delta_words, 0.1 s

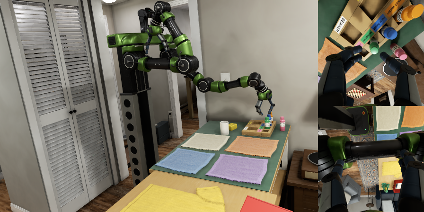R -14 -5 1493, 0 100 0, 84 0 -54, 126, tips 0 -75 146, 12 74 147, -12 74 147. L 652 478 1582, -2 100 0, 100 2 9, 41, tips 0 30 145, 12 -28 147, -12 -28 147. Base. Camera 1437, -3 22 98, 99 12 0

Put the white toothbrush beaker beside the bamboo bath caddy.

R right 0 L left 34 up 10 away 7 tipaway 0 open 11t500507500i500493500m500493500 B500500500
